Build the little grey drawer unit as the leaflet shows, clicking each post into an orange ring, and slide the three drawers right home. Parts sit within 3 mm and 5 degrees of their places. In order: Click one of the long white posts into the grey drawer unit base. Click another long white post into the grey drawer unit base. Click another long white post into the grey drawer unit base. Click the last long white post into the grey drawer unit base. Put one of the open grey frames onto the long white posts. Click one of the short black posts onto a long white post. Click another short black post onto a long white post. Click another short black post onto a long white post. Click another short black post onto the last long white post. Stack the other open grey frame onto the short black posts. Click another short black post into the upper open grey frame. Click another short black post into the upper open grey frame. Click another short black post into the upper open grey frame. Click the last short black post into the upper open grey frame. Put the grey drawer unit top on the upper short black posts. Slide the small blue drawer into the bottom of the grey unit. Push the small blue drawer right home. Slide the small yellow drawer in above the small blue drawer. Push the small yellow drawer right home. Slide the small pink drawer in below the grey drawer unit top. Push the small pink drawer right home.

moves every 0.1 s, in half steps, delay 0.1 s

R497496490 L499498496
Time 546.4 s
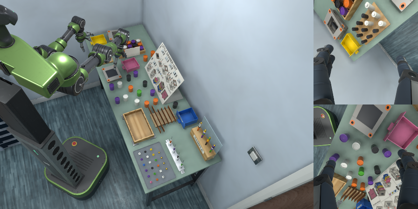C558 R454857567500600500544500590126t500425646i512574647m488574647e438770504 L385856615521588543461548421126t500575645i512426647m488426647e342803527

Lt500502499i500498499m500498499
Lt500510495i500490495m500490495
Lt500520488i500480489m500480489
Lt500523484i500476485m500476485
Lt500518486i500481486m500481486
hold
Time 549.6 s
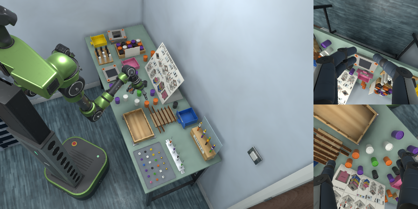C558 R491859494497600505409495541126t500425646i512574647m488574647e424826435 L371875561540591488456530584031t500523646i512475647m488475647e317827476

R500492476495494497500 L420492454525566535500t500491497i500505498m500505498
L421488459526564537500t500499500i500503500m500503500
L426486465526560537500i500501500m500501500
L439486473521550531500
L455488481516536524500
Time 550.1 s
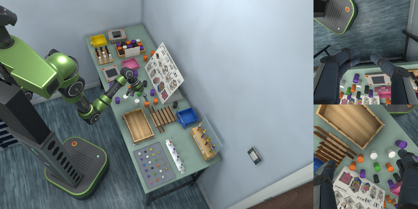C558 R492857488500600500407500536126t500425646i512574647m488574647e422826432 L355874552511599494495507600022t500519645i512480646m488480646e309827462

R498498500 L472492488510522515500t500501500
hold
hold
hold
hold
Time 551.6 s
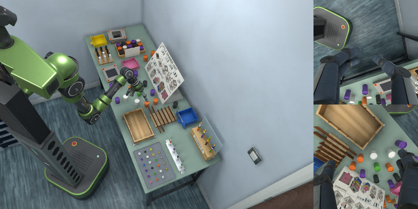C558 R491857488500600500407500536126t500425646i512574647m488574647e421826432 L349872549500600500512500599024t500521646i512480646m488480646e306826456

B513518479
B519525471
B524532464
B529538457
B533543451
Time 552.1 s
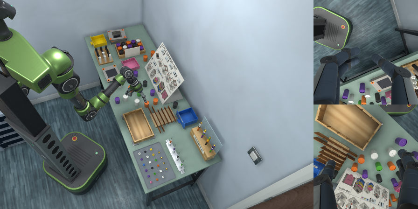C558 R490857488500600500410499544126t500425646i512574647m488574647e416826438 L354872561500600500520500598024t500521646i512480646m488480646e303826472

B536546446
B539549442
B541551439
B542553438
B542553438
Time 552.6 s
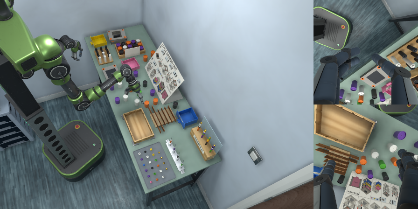C558 R487857489500600500423500564126t500425646i512574647m488574647e404826456 L371872592500600500543500590024t500521646i512480646m488480646e301826513

B542553438
B540551440
B538548444
B535544448
B531540453
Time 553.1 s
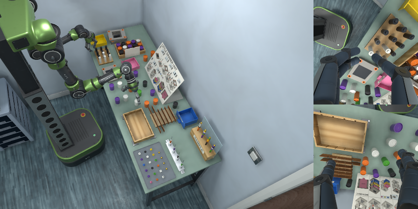C558 R484857491500600500440500580126t500425646i512574647m488574647e395826477 L394872618500600500562500578024t500521646i512480646m488480646e308826557

B526534460
B521528467
B516522475
B511515483
B506508491
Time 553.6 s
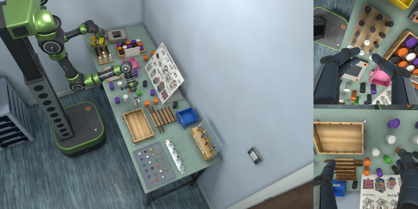C558 R482857492500600500450500587126t500425646i512574647m488574647e392826491 L409873629500600500571500570024t500521646i512480646m488480646e317826582

hold
hold
hold
hold
hold
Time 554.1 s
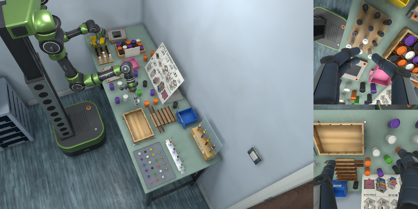C558 R482857491500600500452499587126t500425646i512574647m488574647e392826493 L411872629500600500572500569024t500521646i512480646m488480646e319826585

hold
R498504500 L498506500
R498518498e500518500 L498518498e500518500
R496536499e500536500 L496536499e500536500
R496554499e500550500 L498552498e500550500
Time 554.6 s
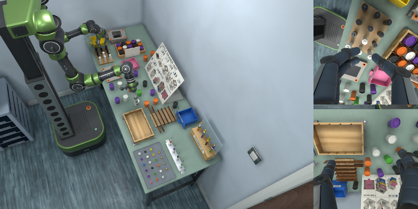C558 R482858492500600500452500587126t500425646i512574647m488574647e392827493 L412873629500600500572500569024t500521646i512480646m488480646e319826585

R498560500e498554500 L498560500e500554500
R498560500e500554500 L498560500e500554500
R498554500e500554500 L498556500e500554500
R498544500e504554499 L498544500e502554500
R498526498e504540501 L498526498e502542502
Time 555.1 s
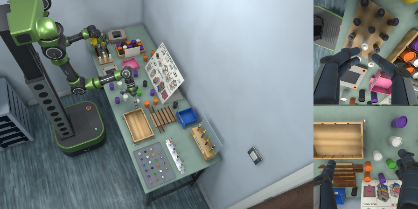C558 R482870492500600500452500588126t500425646i512574647m488574647e392837493 L411885629500600500572500569024t500521646i512480646m488480646e319837585

hold
hold
hold
hold
L494512503
L493522505
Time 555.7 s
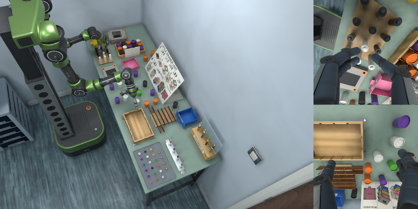C558 R482873491500600500452500587126t500425646i512574647m488574647e392842493 L411888629500600500572500569024t500521646i512480646m488480646e319842585

L491520505
L494512503
hold
hold
hold
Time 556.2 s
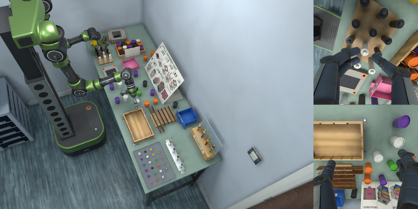C558 R482873491500600500452500587126t500425646i512574647m488574647e392842493 L411891630500600500572500569024t500521646i512480646m488480646e318842585

L498514498
L498528498
L498536498
L498536498t500495500i500504500m500504500
L498528500
Lt500495500i500505500m500505500
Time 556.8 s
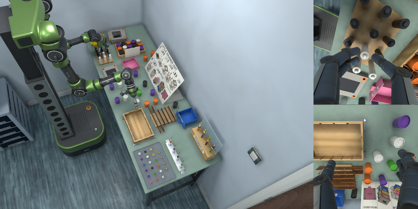C558 R482873491500600500452500587126t500425646i512574647m488574647e392842493 L411896630500600500572500569022t500520646i512481646m488481646e318842584

L498508500t500495500i500505500m500505500
Lt500495500i500505500m500505500
Lt500499500i500501500m500501500
Lt500492497i500506498m500505498
Lt500484492i500512495m500511495
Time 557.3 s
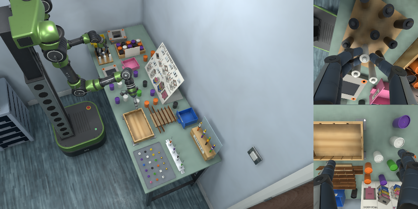C558 R482873491500600500452500587126t500425646i512574647m488574647e392842493 L410899630500600500572500569012t500515646i512485647m488486647e318842584

Lt500479489i500516493m500516493
L500488498
L500466498i500517493
L499436496m500516493
L501406494t500482491
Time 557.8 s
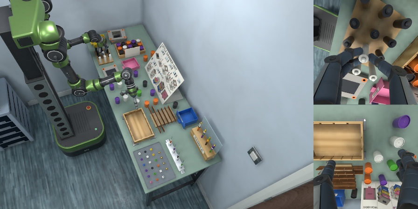C558 R482873491500600500452500587126t500425646i512574647m488574647e392842493 L411897630500600500572500569009t500512644i512486646m488487646e318842584

L504386483
L507378467
L512390444
L520414416
L524448395
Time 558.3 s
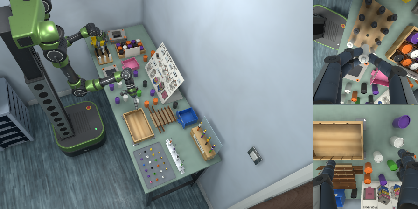C558 R482873491500600500452500587126t500425646i512574647m488574647e392842493 L412874623500600500572500569009t500512644i512486646m488487646e320842586

L528484380
L529512374
L529526372
L529532374
L529534374
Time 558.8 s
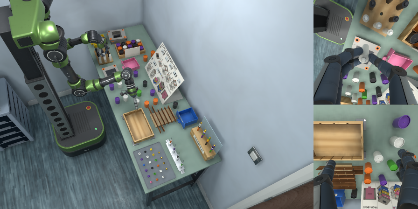C558 R482873491500600500452500587126t500425646i512574647m488574647e392842493 L418872602500600501572500569009t500512644i512486646m488487646e323843592

L529538374
L529540374
L528546378
L527556387
L521560410
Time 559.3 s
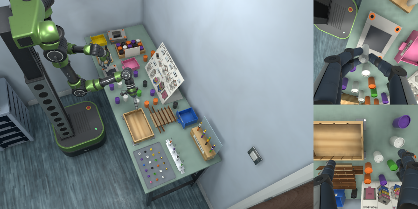C558 R482873491500600500452500587126t500425646i512574647m488574647e392842493 L425881574500600501572500569009t500512644i512486646m488487646e333843592

L512558444
L504546473
hold
L498512498
Lt500483492i500518492
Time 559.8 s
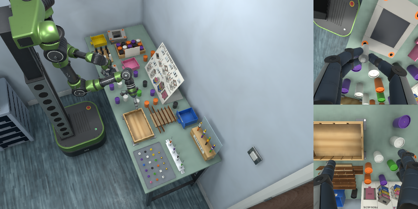C558 R482873491500600500452500587126t500425646i512574647m488574647e392842493 L428891564500600501572500569009t500512644i512486646m488487646e338843589

hold
hold
L498506502496500503500
L497512505493500507500
L497518505
L498520502497498505500
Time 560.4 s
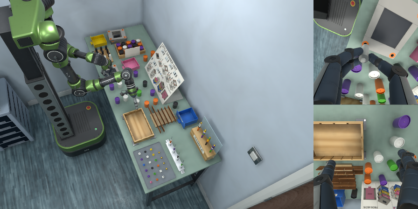C558 R482873491500600500452500587126t500425646i512574647m488574647e392842493 L428892564498600499572502569009t500512644i512486646m488487646e338843589

L498522502
L498522500
L498524500
L498526500
L496526501
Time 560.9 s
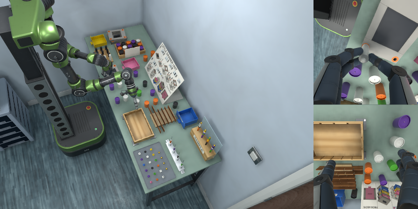C558 R482873491500600500452500587126t500425646i512574647m488574647e392842493 L428896564496600497572505570009t500512644i512486646m488487646e339843589

L496530501
L496528501t500481491i500515494m500515494
L496528501
hold
hold
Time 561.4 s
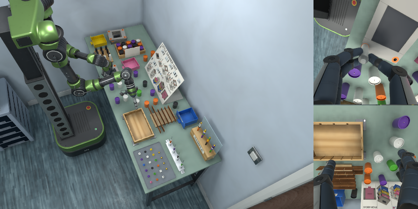C558 R482873491500600500452500587126t500425646i512574647m488574647e392842493 L428897565497600497572504570008t500511643i512486645m488487645e339843589

L496512501t500487494i500512496m500511496
L498500500t500496499i500505499m500504499
L498498500t500501500i500499500m500499500
L498498500t500502500i500498500m500498500
Lt500503500i500498500m500497500
Lt500504500i500497500m500496500
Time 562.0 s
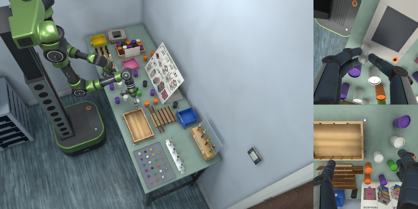C558 R482873491500600500452500587126t500425646i512574647m488574647e392843493 L428897565496600497572505570011t500513643i512484645m488486646e339843589

Lt500507501i500494500m500493500
L498494500t500507502i500493501m500493501
L498476500t500506502i500497501m500496501
L495454505t500501501i500502501m500501501
L484442531t500496499i500504499m500503499
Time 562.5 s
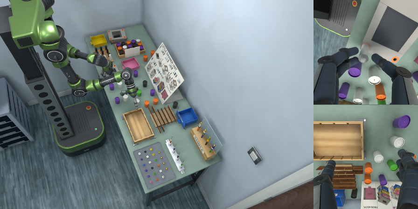C558 R482873491500600500452500587126t500425646i512574647m488574647e392842493 L428897565496600497572505570026t500521645i512477646m488478646e339843589

L467444564500496500500t500499500i500503500m500502500
L454460594502492500500t500494498i500505499m500505499
L444476614502488498500t500501501i500500501m500500501
L440490622504488497500t500502501
L438496625504488497500
